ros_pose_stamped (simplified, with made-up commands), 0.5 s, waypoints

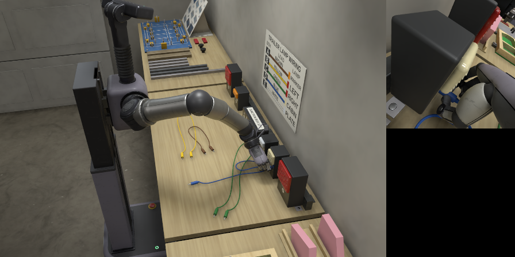R 571 -303 854, 37 1 -93, 2 -100 0, 2, tips 15 29 91, 15 50 93, 5 38 52, -8 37 47. Base. Camera 112 -1310 1845, 12 80 -59, 98 -18 -4
pose: {position: {x: 0.5707, y: -0.3030, z: 0.8536}, orientation: {x: -0.982, y: -0.008, z: -0.187, w: 0.003}}
gripper: {position: 0.0025}
thumb: {thumb_x: 0.0149, thumb_y: 0.0289, thumb_z: 0.0906}
index: {index_x: 0.0150, index_y: 0.0504, index_z: 0.0932}
middle: {middle_x: 0.0054, middle_y: 0.0376, middle_z: 0.0523}
ring: {ring_x: -0.0083, ring_y: 0.0366, ring_z: 0.0467}
base: {forward: 0.0000, left: 0.0000, turn_left: 0.000}

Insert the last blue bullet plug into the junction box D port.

pose: {position: {x: 0.5709, y: -0.3027, z: 0.8528}, orientation: {x: -0.982, y: -0.008, z: -0.186, w: 0.003}}
gripper: {position: 0.0129}
thumb: {thumb_x: 0.0148, thumb_y: 0.0220, thumb_z: 0.0907}
index: {index_x: 0.0145, index_y: 0.0569, index_z: 0.0913}
middle: {middle_x: 0.0054, middle_y: 0.0366, middle_z: 0.0573}
ring: {ring_x: -0.0083, ring_y: 0.0346, ring_z: 0.0517}
base: {forward: -0.0001, left: 0.0000, turn_left: 0.000}
